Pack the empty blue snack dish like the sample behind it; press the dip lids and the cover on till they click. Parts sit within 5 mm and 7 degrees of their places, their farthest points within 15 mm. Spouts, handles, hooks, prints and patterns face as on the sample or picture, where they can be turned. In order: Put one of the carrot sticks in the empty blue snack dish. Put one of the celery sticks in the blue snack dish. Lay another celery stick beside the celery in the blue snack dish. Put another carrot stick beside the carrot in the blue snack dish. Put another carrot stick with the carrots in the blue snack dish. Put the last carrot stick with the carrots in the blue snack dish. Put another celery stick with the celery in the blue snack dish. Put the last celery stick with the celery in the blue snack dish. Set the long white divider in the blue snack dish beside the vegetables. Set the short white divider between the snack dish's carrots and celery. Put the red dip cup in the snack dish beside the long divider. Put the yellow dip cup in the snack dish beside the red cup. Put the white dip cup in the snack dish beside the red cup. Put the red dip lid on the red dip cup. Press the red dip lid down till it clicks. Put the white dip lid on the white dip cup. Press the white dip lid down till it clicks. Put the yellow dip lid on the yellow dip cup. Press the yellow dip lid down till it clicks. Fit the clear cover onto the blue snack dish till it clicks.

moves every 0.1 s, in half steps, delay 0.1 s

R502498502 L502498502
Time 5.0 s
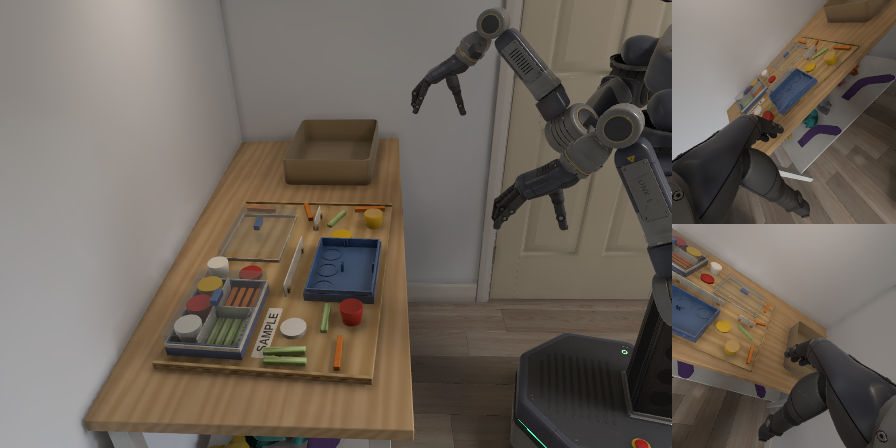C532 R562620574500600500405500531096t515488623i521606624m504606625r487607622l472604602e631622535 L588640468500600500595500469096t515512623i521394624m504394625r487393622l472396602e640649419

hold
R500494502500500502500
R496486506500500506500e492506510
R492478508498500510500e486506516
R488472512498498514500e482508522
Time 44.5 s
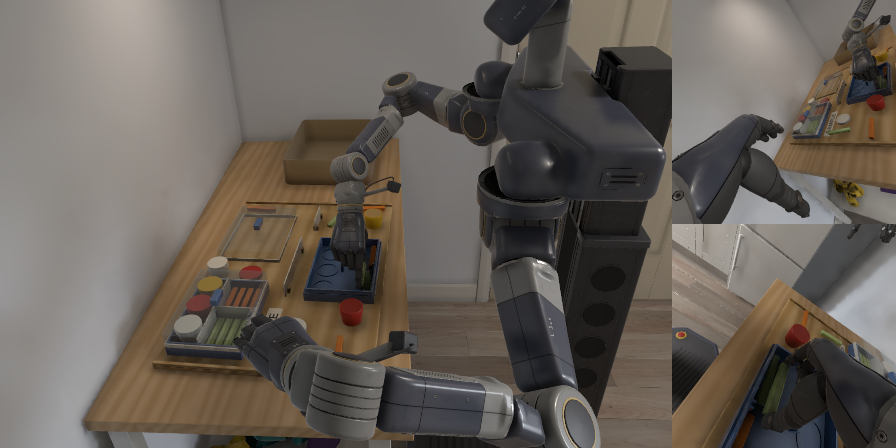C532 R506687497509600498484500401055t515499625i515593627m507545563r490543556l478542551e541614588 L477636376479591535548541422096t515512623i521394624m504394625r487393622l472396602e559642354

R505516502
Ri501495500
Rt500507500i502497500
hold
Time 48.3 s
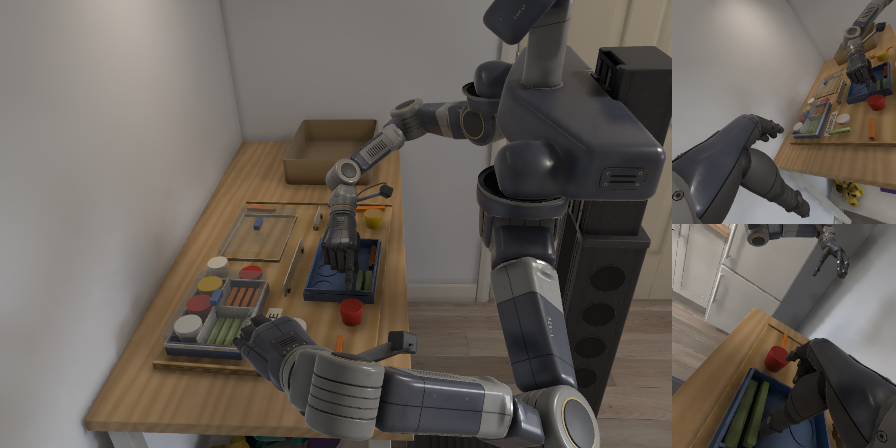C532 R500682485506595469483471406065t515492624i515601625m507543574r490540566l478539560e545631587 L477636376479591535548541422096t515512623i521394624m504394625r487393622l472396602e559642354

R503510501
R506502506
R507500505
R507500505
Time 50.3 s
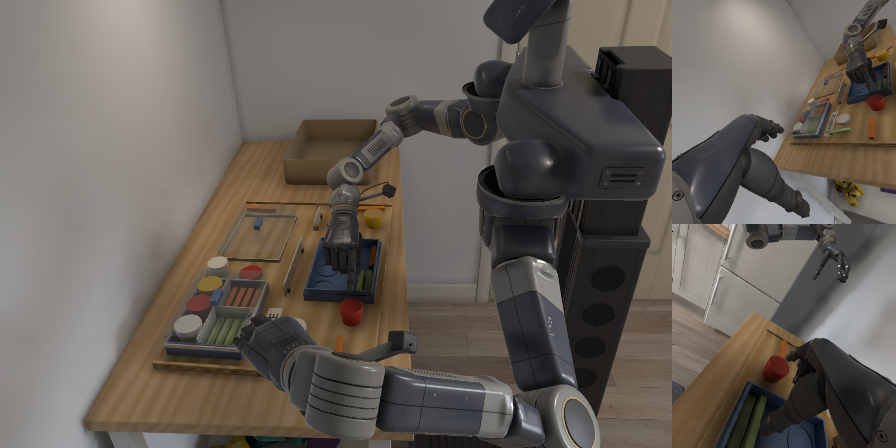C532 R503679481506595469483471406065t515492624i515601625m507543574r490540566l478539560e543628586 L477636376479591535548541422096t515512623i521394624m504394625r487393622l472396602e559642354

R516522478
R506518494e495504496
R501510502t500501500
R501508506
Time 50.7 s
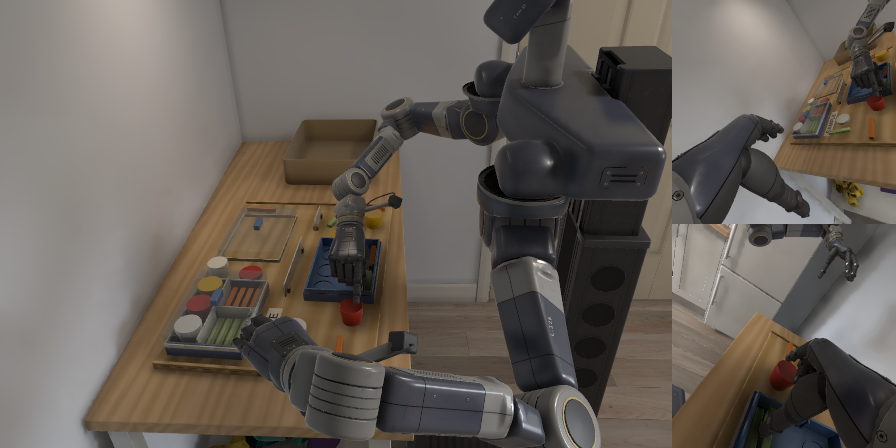C532 R505683476506595470483471406065t515492624i515601625m507543574r490540566l478539560e540629584 L478636376479591535548541422096t515512623i521394624m504394625r487393622l472396602e559642354

R499508507
R498510508
R498510508
R499508507
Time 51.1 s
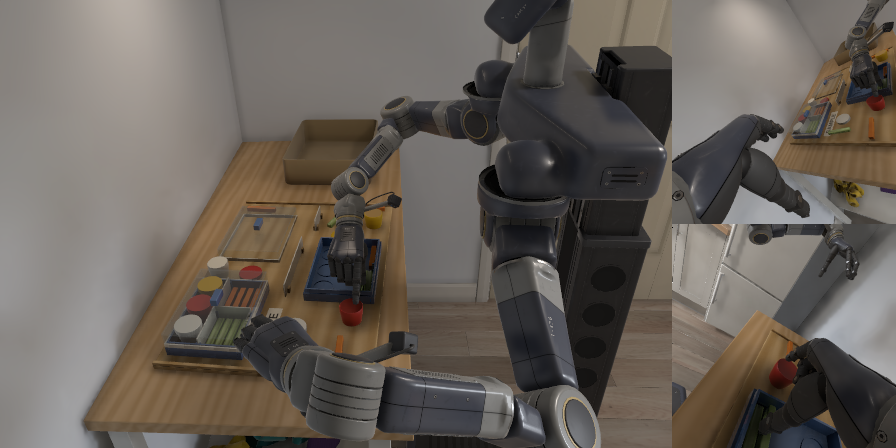C532 R505683477506595471483472406063t516494625i515601625m507543574r490540566l478539560e539628584 L478636376479591535548541422096t515512623i521394624m504394625r487393622l472396602e559642354

R498502505
R500494504
R502484504t498498499
R503476501
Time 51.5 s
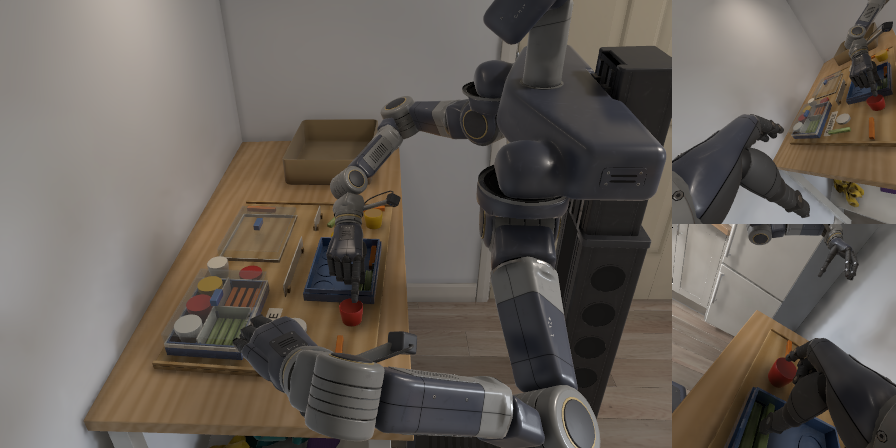C532 R504682478506595470483472406063t515494624i515601625m507543574r490540566l478539560e540628584 L477636376479591535548541422096t515512623i521394624m504394625r487393622l472396602e559642354

R503472501t500499500
R503474501
R501484502
R501494502
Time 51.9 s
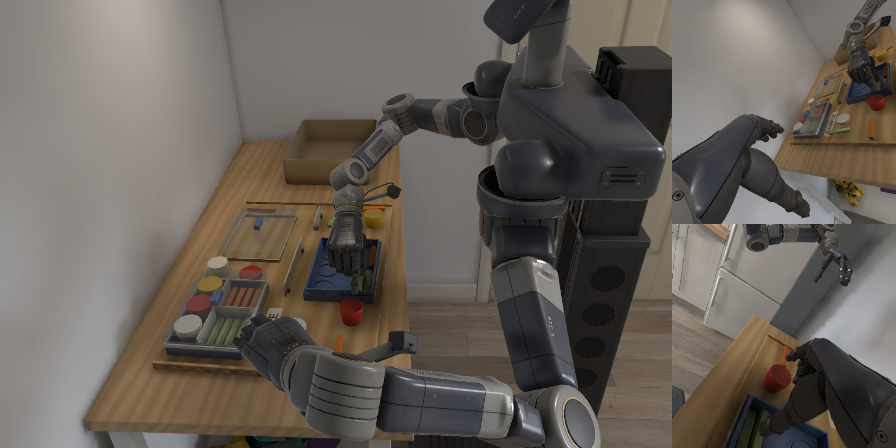C532 R504677477506595470483471406065t515492624i515601625m507543574r490540566l478539560e540626585 L477636376479591535548541422096t515512623i521394624m504394625r487393622l472396602e559642354

hold
hold
R506518499
R510534497e500514496
R508534498
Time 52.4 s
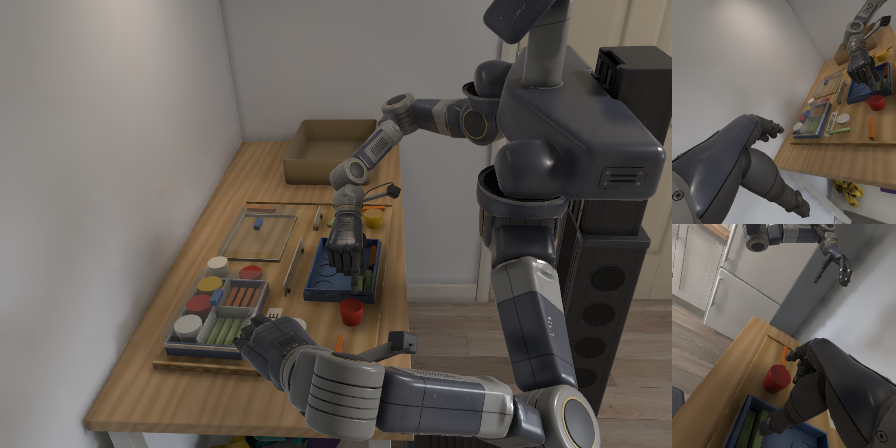C532 R505678477506595469483471406065t515492624i515601625m507543574r490540566l478539560e540627585 L477636376479591535548541422096t515512623i521394624m504394625r487393622l472396602e559642354

R504524500
R500512504
R498510508t500501500
R496510509
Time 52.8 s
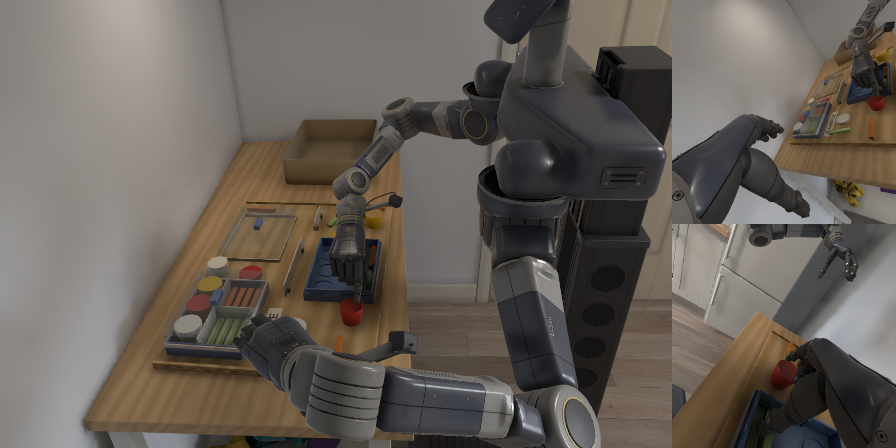C532 R505683477506595470483471406064t515493624i515601625m507543574r490540566l478539560e540629584 L478636376479591535548541422096t515512623i521394624m504394625r487393622l472396602e559642354

R496510509
R496510509
R498508510t496497499
R499502507
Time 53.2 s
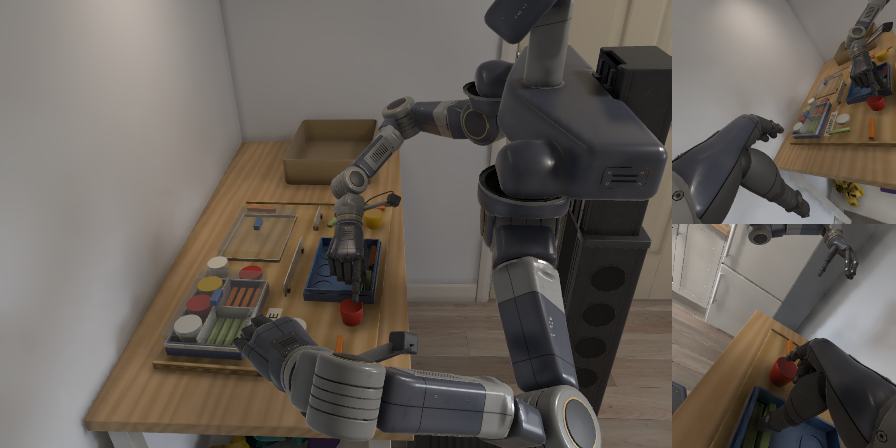C532 R504683478506595470483472406061t519496625i515601625m507543574r490540566l478539560e540629584 L478636376479591535548541422096t515512623i521394624m504394625r487393622l472396602e559642354

R500494504t494494499
R502484504t496495499
R503476501t499499500
R503472501t501502500
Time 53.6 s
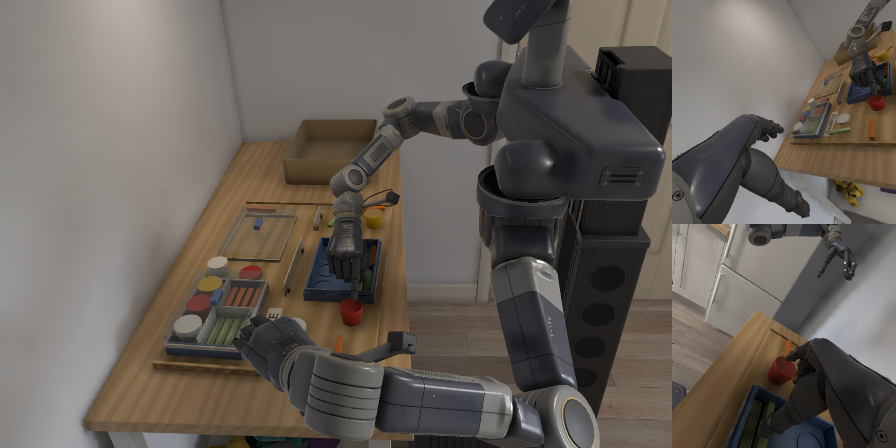C532 R504682479506595470483471406066t513491624i515601625m507543574r490540566l478539560e541629585 L477636376479591535548541422096t515512623i521394624m504394625r487393622l472396602e559642354

R503474501e497484504
R503484501e496486502
Rt501501501
hold
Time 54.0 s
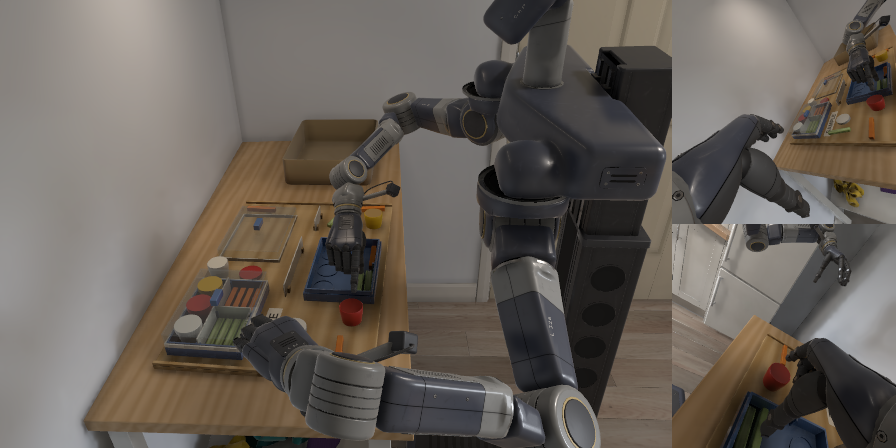C532 R504677479506595470483471406065t514492624i515601625m507543574r490540566l478539560e541626586 L477636376479591535548541422096t515512623i521394624m504394625r487393622l472396602e559642354

hold
R500498509504514495500t501507500i500493500
R501498515509528491500t500510500i500490500
R502500517510532490500i500490500
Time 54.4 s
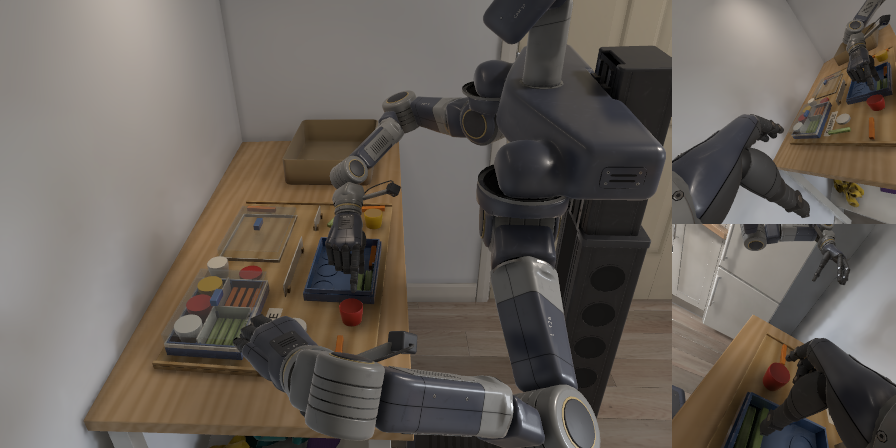C532 R504677479506595470479472406062t515494625i515599626m507543574r490540566l478539560e541624586 L477636376479591535548541422096t515512623i521394624m504394625r487393622l472396602e559642354

R503500514510532490500t500508499i500490499e479410495
R502498512512532489500t500510500i500489500e470390482
R502498512512534489500t500511500i500489500e470388469
R502500512511534487500t500511500i500488500e480420475
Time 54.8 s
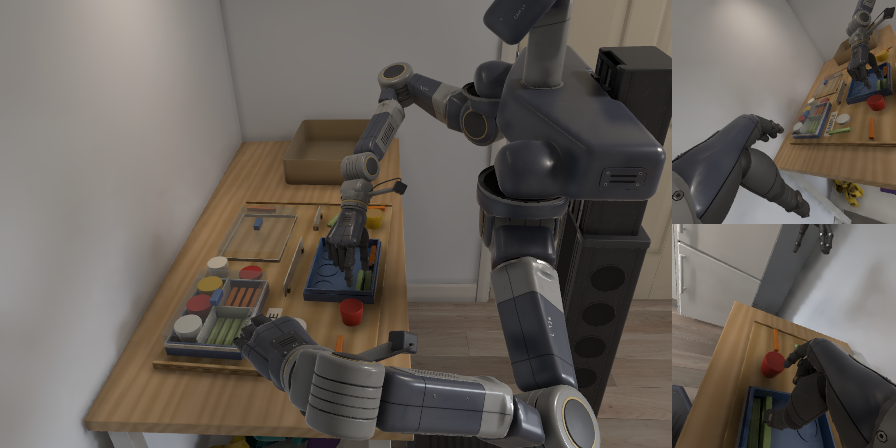C532 R504677483508597477454483413042t515507624i515585625m507543574r490540566l478539560e537604585 L477636376479591535548541422096t515512623i521394624m504394625r487393622l472396602e559641354

R503500510511534487500t500510500i500488500e491474487
R501498511511534487500t500509500i500488500e497506499
R501498511510534488500t500509500i500495500e497518499
R499498512510534490500t500509500i500495500e494518497
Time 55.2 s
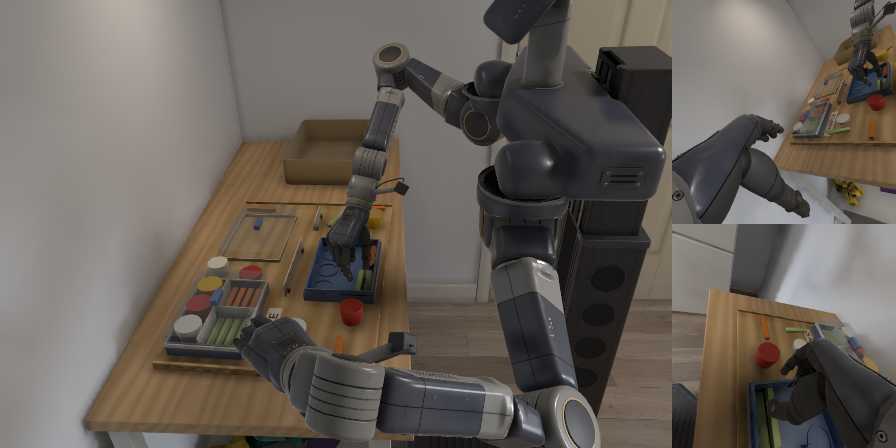C532 R504677485512598484433496426023t515519625i515570626m507543574r490540566l478539560e534595582 L477636376479591535548541422096t515512623i521394624m504394625r487393622l472396602e559642354

R499500512512534489500t501509498i501488497m500500499r500500499l501500499e488510495
R501500511512534489500t500502500i500497500m499500500r499500500l501500500e484506486
R503502510512534489500t501508498i501492498r500500499l500500499e482500487
R501502511510534488500t502519494i503484494m500500498r500500497l500500498e481496481
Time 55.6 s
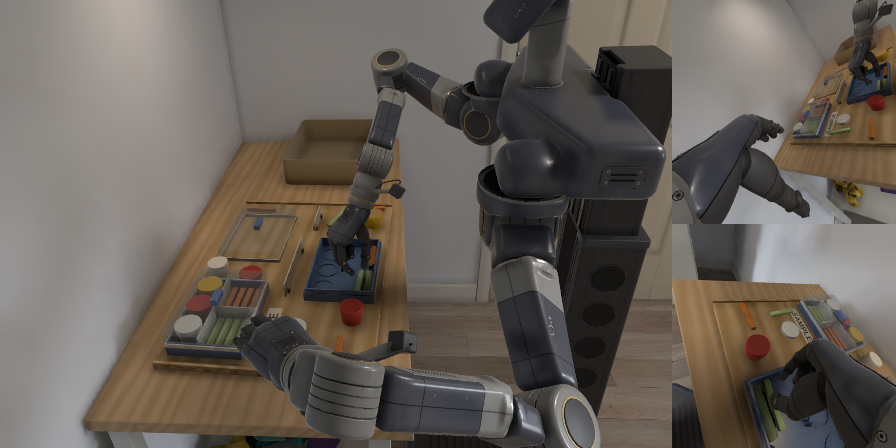C532 R504677488517598489416508446008t516529624i516560624m506543573r490540566l479539559e532597581 L477636376479591535548541422096t515512623i521394624m504394625r487393622l472396602e559642354

R501502511510532488500t499500501i499504501m500500501r500500501l500499500
R501504511512532489500t499494502i498509502r500500501
R501506511512534489500l500500501
R500508509512534489500l500500501
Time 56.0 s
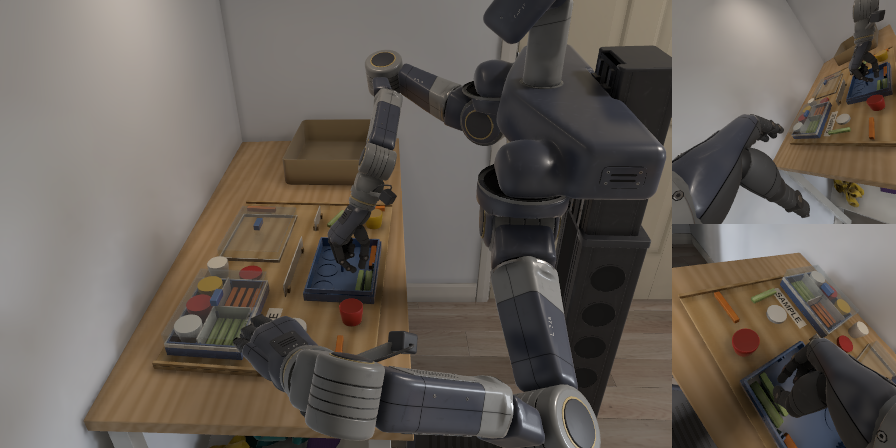C532 R504677490523597492407520470004t515533624i516561625m506543574r490540566l479539559e528597576 L477636376479591535548541422096t515512623i521394624m504394625r487393622l472396602e559642354

R502510508512532489500
R502512508511532487500e475496466
R501514506510532488500
R500514504510528490500
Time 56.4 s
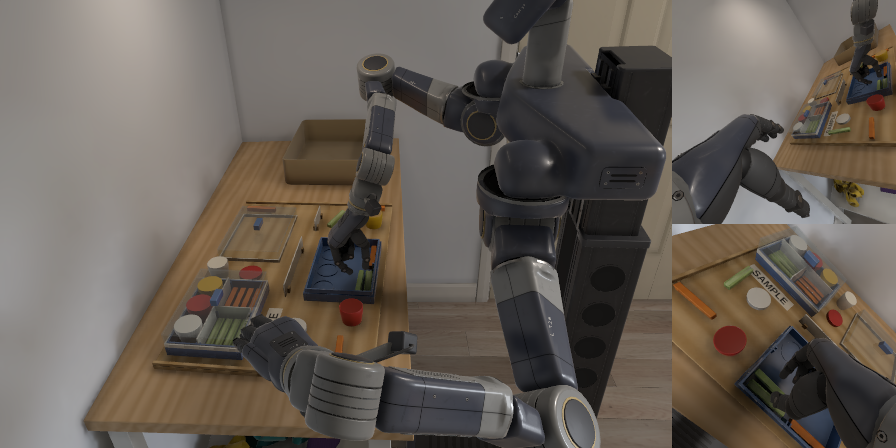C532 R504680492530595494405530497011t515528625i515565625m506543575r490540566l478539560e522597570 L477636376479591535548541422096t515512623i521394624m504394625r487393622l472396602e559642354

R502514504510524493500
R501510502505514497500
R501504502502504499500
hold
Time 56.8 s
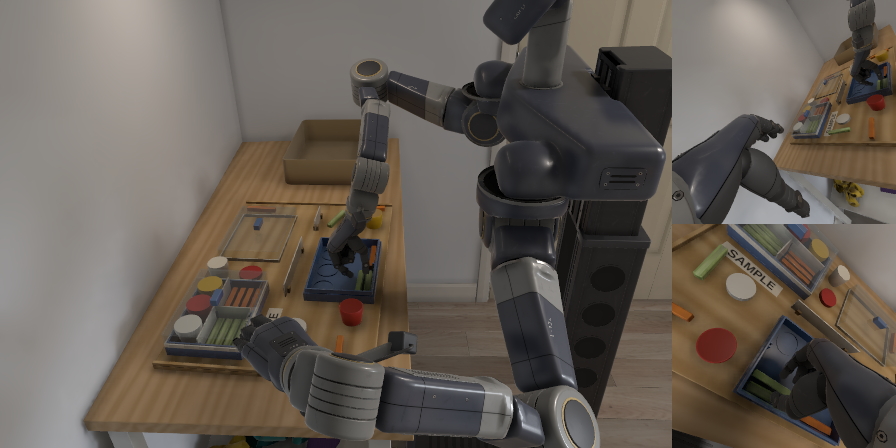C532 R504683492534594494408535516011t515528625i515565625m506543575r490540566l478539560e519598565 L477636376479591535548541422096t515512623i521394624m504394625r487393622l472396602e559642354

hold
R503514501
R505528502498498501500
R505526502
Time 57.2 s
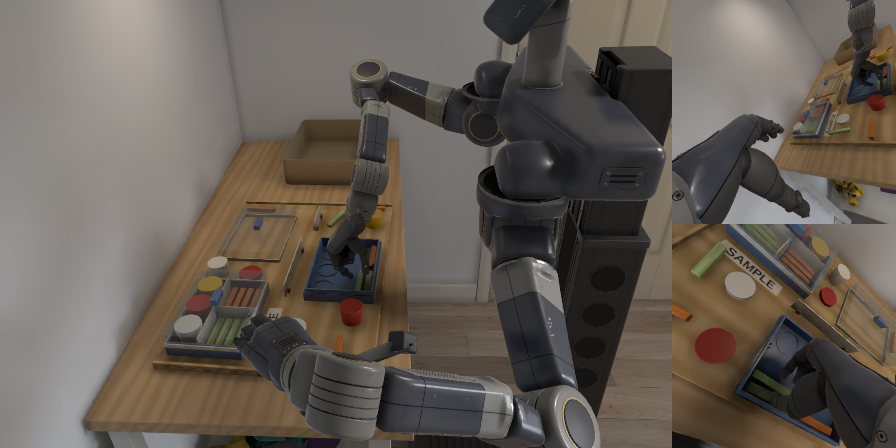C532 R504684492535594494408535516011t515528625i515565625m506543575r490540566l478539560e518599565 L477636376479591535548541422096t515512623i521394624m504394625r487393622l472396602e559642354

R504518503
hold
R503502501
hold
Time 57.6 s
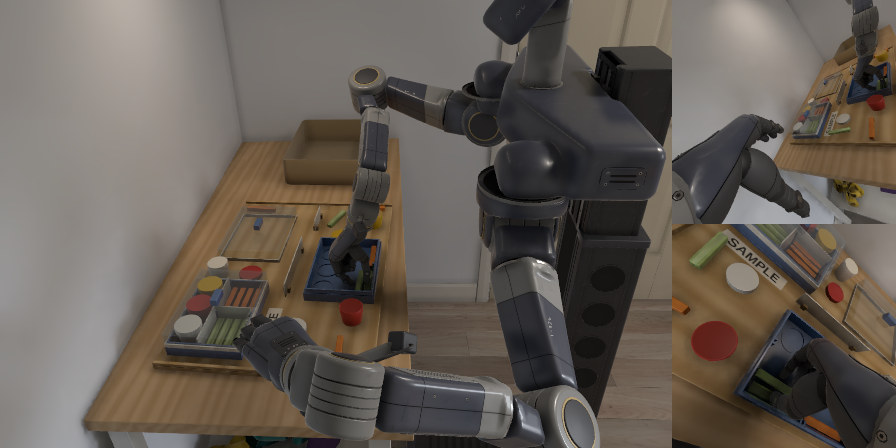C532 R505689492534594494408535515011t515528625i515565625m506543575r490540566l478539560e518602565 L477636376479591535548541422096t515512623i521394624m504394625r487393622l472396602e559642354

hold
Rt500505500i500497500
Rt500506500i500496501
Rt500506500
Rt500505500i501495500
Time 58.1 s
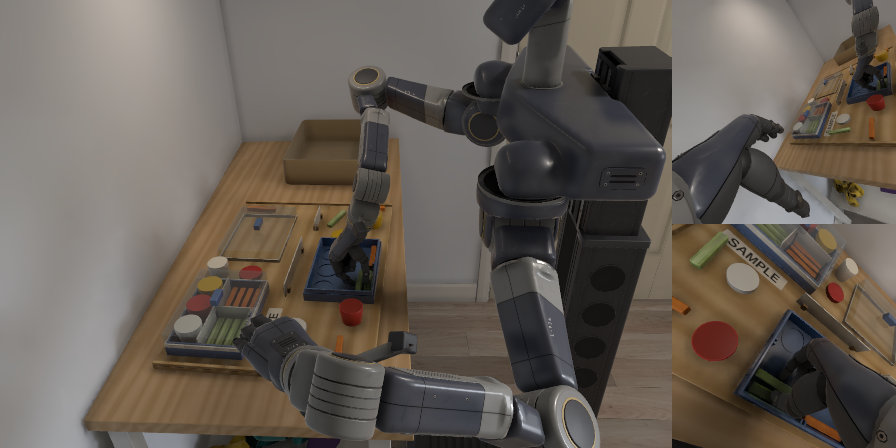C532 R505689492534594494408535515007t515532625i515563625m506543575r490540566l478539560e518602565 L477636376479591535548541422096t515512623i521394624m504394625r487393622l472396602e559642354

Rt500505500i501493500
Rt500501500i501493500
Rt500504498i501495498m500500499
Rt500509496i501492496m500500497r500500498l501501498
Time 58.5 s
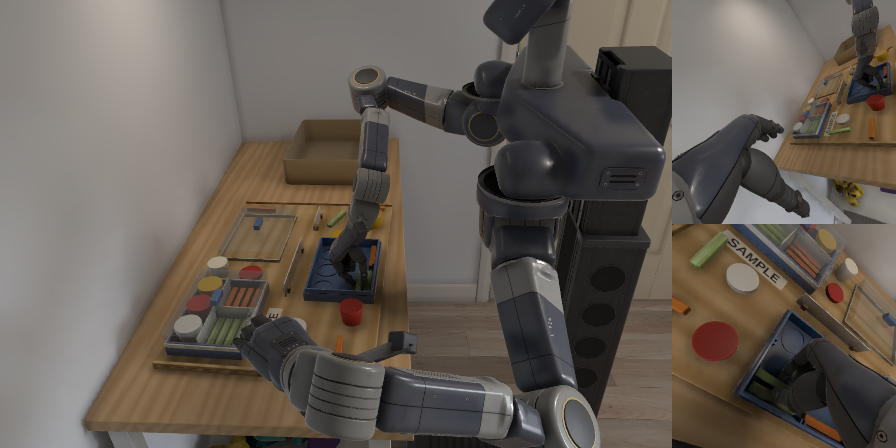C532 R505688492534594494408535515002t515535625i516559627m506543575r490540566l478539560e518602565 L477636376479591535548541422096t515512623i521394624m504394625r487393622l472396602e559642354

R501492502t501515495i501490495r500500497e500486500
R499484503501500502500t501513496m500500497l501501497e501482502
R499486503502500512500i502489496m500500497r500500497l501500497e499490494
R497490504504500525500m500500497r500500497e495492491
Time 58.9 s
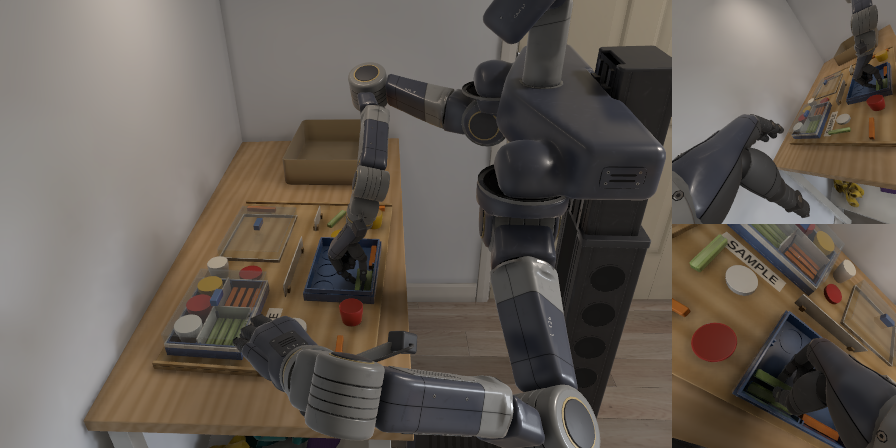C532 R504687493534594494407535515000t515536624i516559625m506544572r490540564l479540558e518600565 L477636376479591535548541422096t515512623i521394624m504394625r487393622l472396602e559642354

R497494504504498529500m500500497l500500498e492494486
R497498504504498529500m500500497r500500497l500500498
R497498504504500529500
R499498503504500529500t502511496m500500497r500501497l500501498
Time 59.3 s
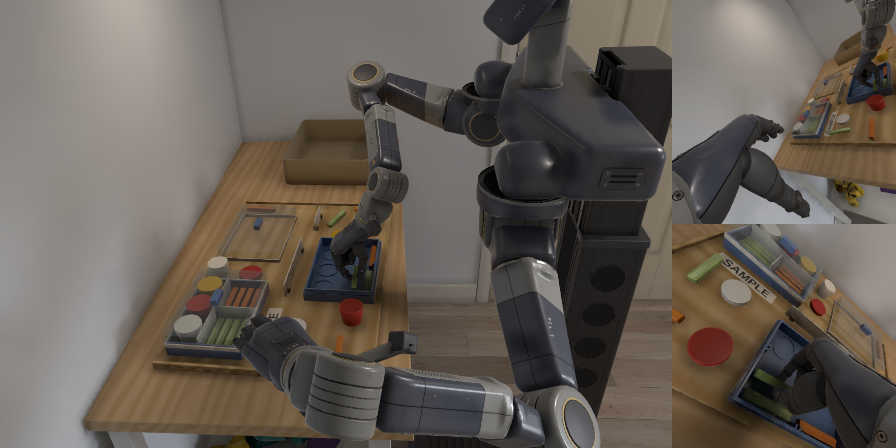C532 R502686493514599497402514515000t515536624i516558625m506544568r490540561l479540555e517599562 L477636376479591535548541422096t515512623i521394624m504394625r487393622l472396602e559642354

R499500503505500527500
R499500503505500527500m500500497r500501498l500501498e483512468
R499498503504500529500
R499498503504500529500
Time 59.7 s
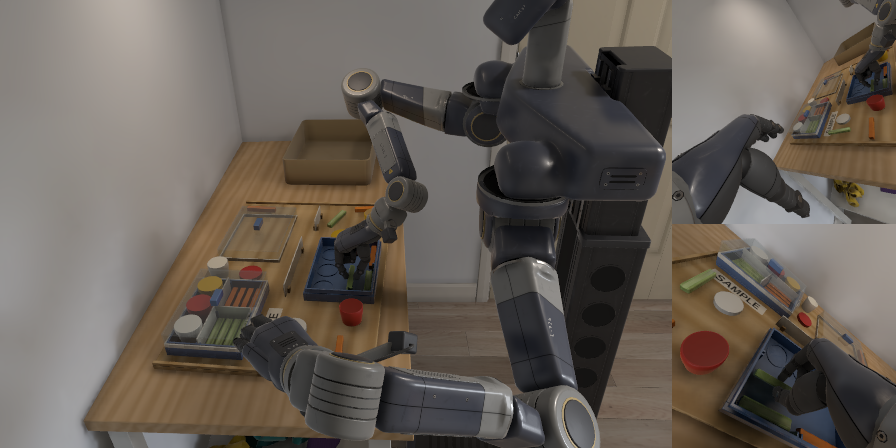C532 R501686494493600501401493516000t515536624i516558625m506544565r490541558l478541553e513602556 L477636376479591535548541422096t515512623i521394624m504394625r487393622l472396602e559642354

R499500503504500529500t502511497m500501498r499501499l500501499
R499502503504500529500e482522458
R499502503504500529500
R497502504506500528500r500502499
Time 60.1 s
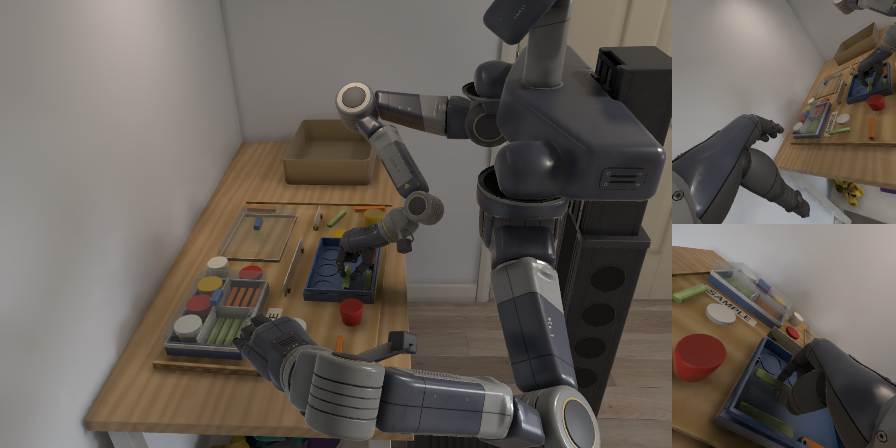C532 R499686494470595504406470515001t515536624i516558625m506545563r490542557l478542551e510607548 L477636376479591535548541422096t515512623i521394624m504394625r487393622l472396602e559642354

R499508503504498525500
R501510502502498521500e498540479
R504508503502500512500
hold
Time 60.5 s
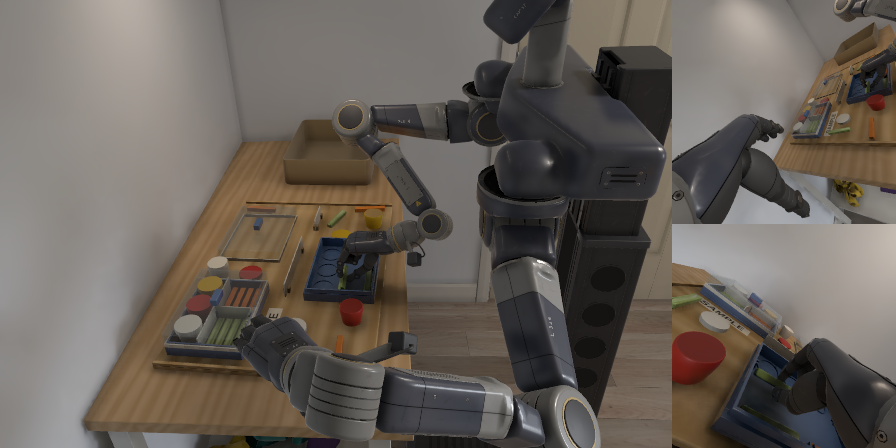C532 R498687494452588506413452513001t516536624i516558625m506545563r490543556l478542551e508615541 L477636376479591535548541422096t515512623i521394624m504394625r487393622l472396602e559642354

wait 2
R501498502
R501500502
R501504502
R501508502
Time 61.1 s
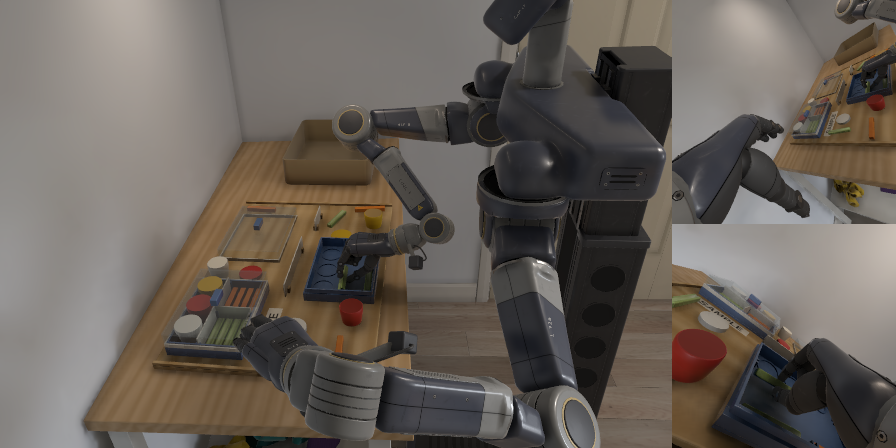C532 R498687495451587507414451513001t516536624i516558625m506545563r490543556l478542551e508616540 L477636376479591535548541422096t515512623i521394624m504394625r487393622l472396602e559642354

R503506501
R503504501
hold
hold
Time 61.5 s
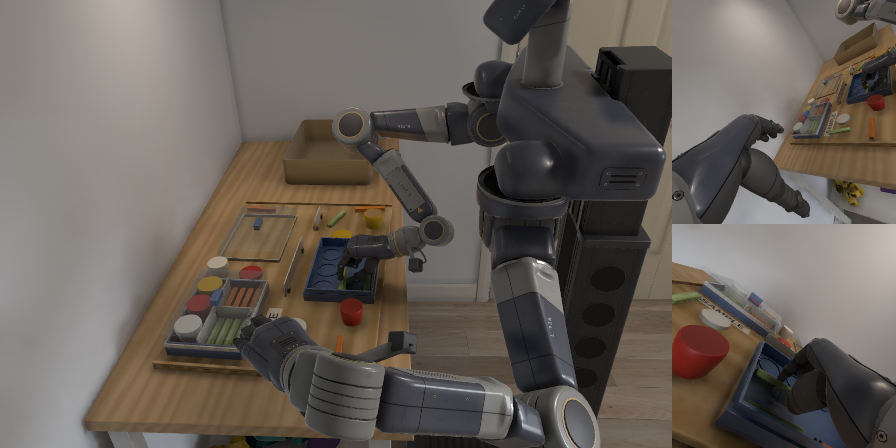C532 R498689494451587507414451513001t516536624i516558625m506545563r490543556l478542551e508617540 L477636376479591535548541422096t515512623i521394624m504394625r487393622l472396602e559642354

hold
Rt501506498i501495498
Rt499500500i500499500
Rt500498500i500501500
R504498503t500497500i500502500
R504496503t500496500i499503500
R504496503t500491500i499508500m500500502r500499502l500499501
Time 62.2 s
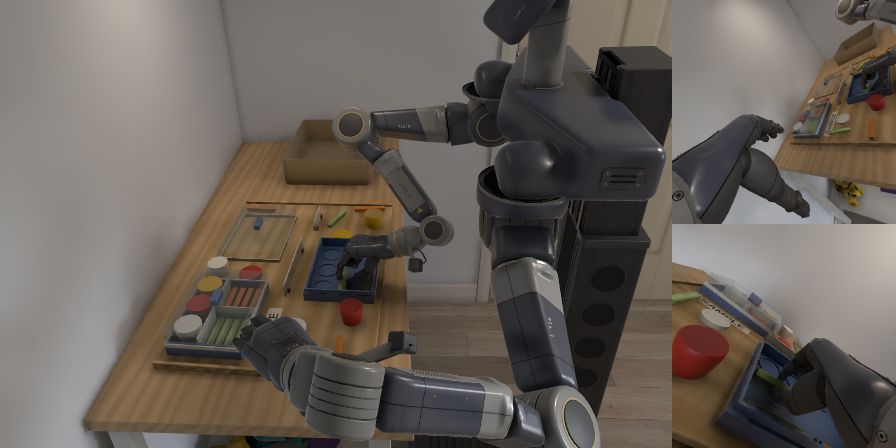C532 R498689495451587507414451513003t515534624i516560626m506545563r490543556l478542551e508617540 L477636376479591535548541422096t515512623i521394624m504394625r487393622l472396602e559642354

R504494500i499507500m500497504r500496503l500500503
R504494500m500500505r500499505l500499503
R503496501m500498506r500499503l501498506
R501496502499500498500m500500507r500501505
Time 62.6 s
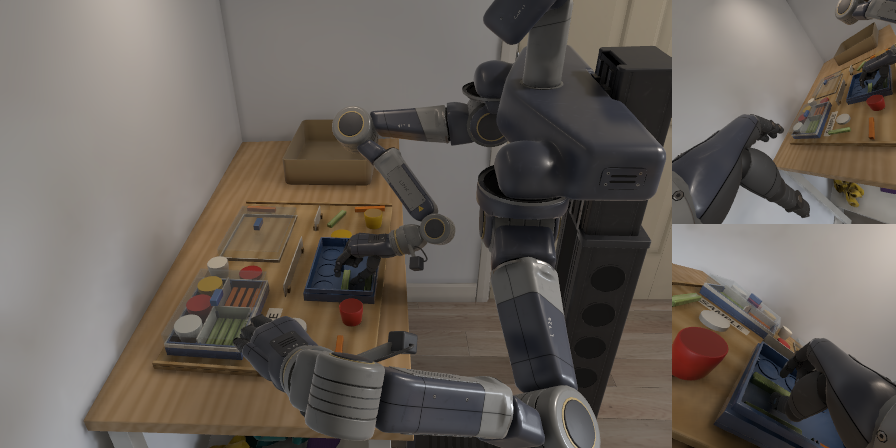C532 R499688494451587507414451513014t515526624i515568626m506543566r490540559l478541553e508617540 L477636376479591535548541422096t515512623i521394624m504394625r487393622l472396602e559642354

R501494502497500486500m500500506r500499505l500500503
R499492503497502472500r500499505l500500502
R497492504495500469500r500500502e511452546
R499492503494500467500m500500501r500500501
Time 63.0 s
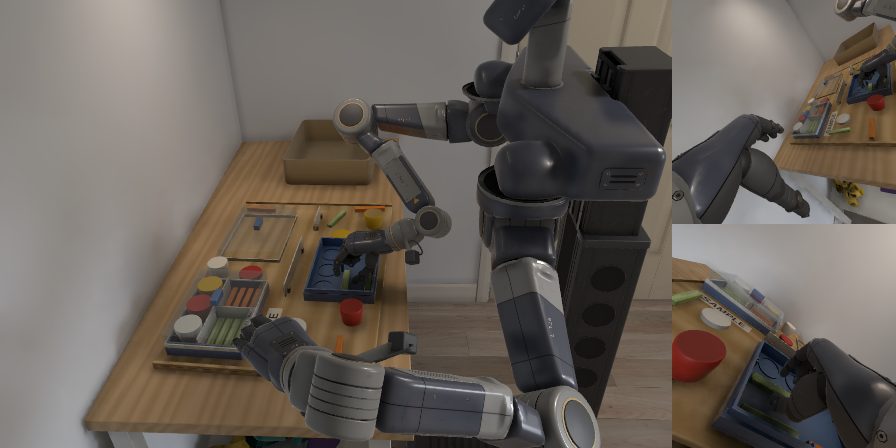C532 R498687495461592506409461514015t515525624i515568626m506543573r490540565l478540558e509613546 L477636376479591535548541422096t515512623i521394624m504394625r487393622l472396602e559642354

R498490501496500466500
R496492502494500467500l501500501
R495494503495500469500e520462542
R495492503495500469500
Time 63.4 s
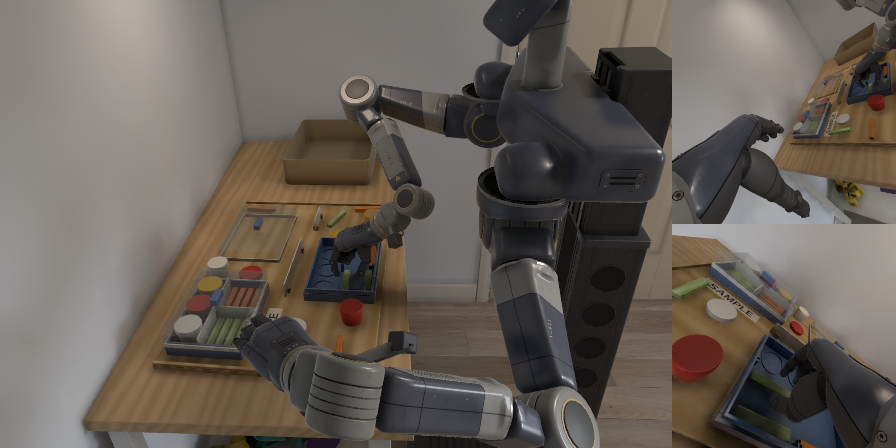C532 R498686495486599502402485515015t515525624i515568626m506543574r490540566l478539559e513604556 L477636376479591535548541422096t515512623i521394624m504394625r487393622l472396602e558642354

R495492503494500467500
R495494503494500467500
R495494503495500469500
R495496503497500468500e510486515
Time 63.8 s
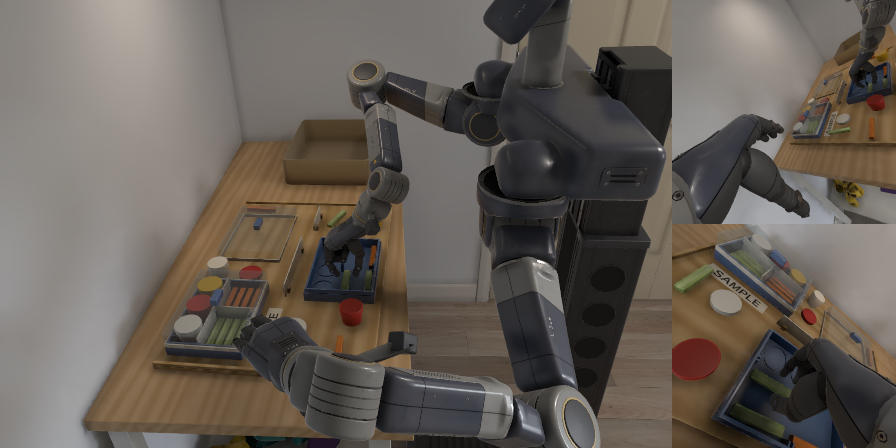C532 R498684495511599498402511515015t515525624i515568626m506543574r490540566l479539560e518598563 L477636376479591535548541422096t515512623i521394624m504394625r487393622l472396602e559642354

R495496503496500466500
R495496503495500469500
R499496503497500481500
hold
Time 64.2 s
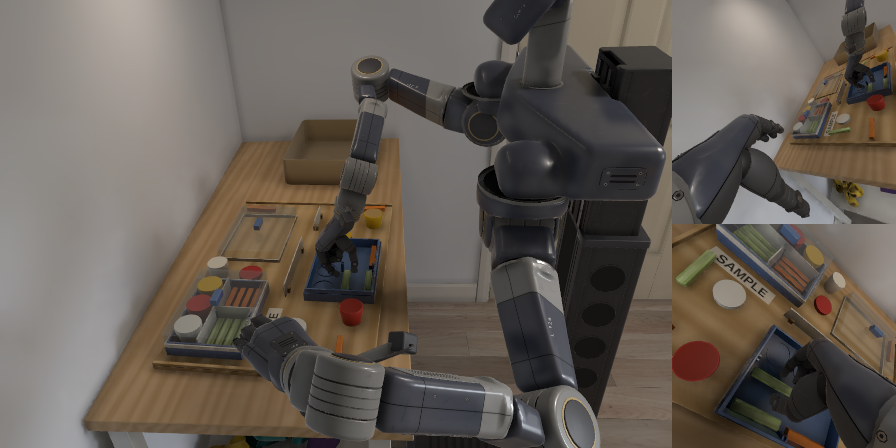C532 R497683495535594495407535514015t515525624i515568626m506543574r490540566l479539560e519597566 L477636376479591535548541422096t515512623i521394624m504394625r487393622l472396602e559642354

hold
hold
hold
hold
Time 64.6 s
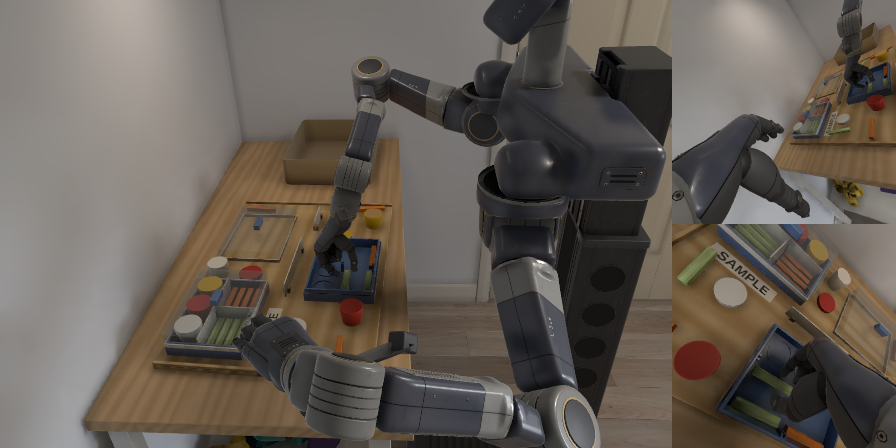C532 R497683495537593494408538514015t515525624i515568626m506543574r490540566l479539560e520597566 L477636376479591535548541422096t515512623i521394624m504394625r487393622l472396602e559642354

hold
R504502503
hold
R501500502
hold
R503500501
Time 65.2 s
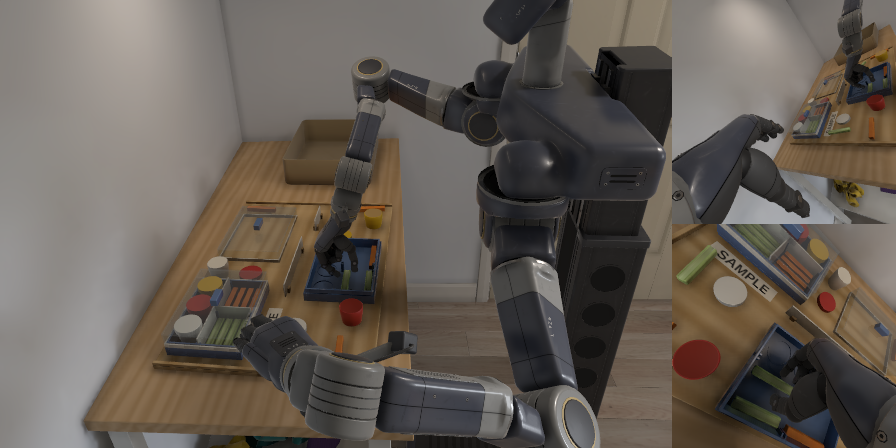C532 R497683495537593494408538514015t515525624i515568626m506543574r490540566l479539560e520597566 L477636376479591535548541422096t515512623i521394624m504394625r487393622l472396602e559642354

R503512501
R502522499e494510492
R506520499498500496500e496508497
R513510500498500492500
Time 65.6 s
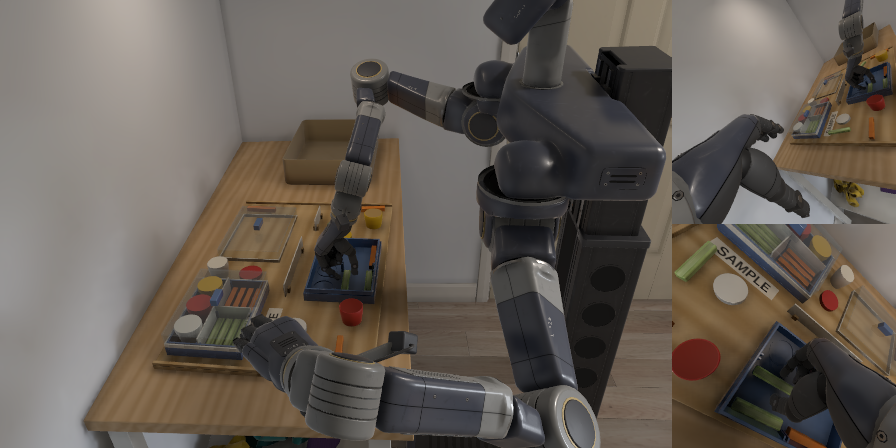C532 R497686495537593494408538514015t515525624i515568626m506543574r490540566l479539560e519599566 L477636376479591535548541422096t515512623i521394624m504394625r487393622l472396602e559642354

R519504501498500488500
R520500499497500486500
R520498499497500486500
R520498499497500486500
